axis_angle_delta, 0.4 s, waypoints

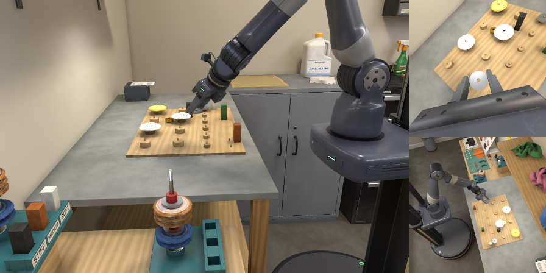R 536 -118 1023, 45 -46 -76, -71 -71 1, 41. Base. Camera 653 862 1302, -14 -92 -36, -99 15 -2

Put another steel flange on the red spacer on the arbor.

position: 3.7 14.6 1.4; rotation: 0.02 -0.02 1.00 16.0; gripper: 3.1
base: 0.0 0.0 0.0
